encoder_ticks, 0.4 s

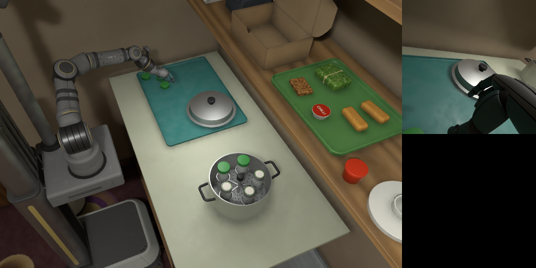R joints -92 64 -71 84 26 45 90, 501 328 910, 28 24 -93, 67 -75 1, 39, tips 13 4 104, 13 75 105, 5 36 62. Torso joints 518. Base. Camera 192 -879 1952, 24 60 -76, 93 -38 -1
1002,2780,1244,3008,2341,2563,3075,39,13,4,104,13,75,105,5,36,62,518,0,0,2048

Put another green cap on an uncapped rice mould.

1052,2893,1295,2843,2356,2591,3160,39,13,4,104,13,75,105,5,36,62,518,0,0,2048
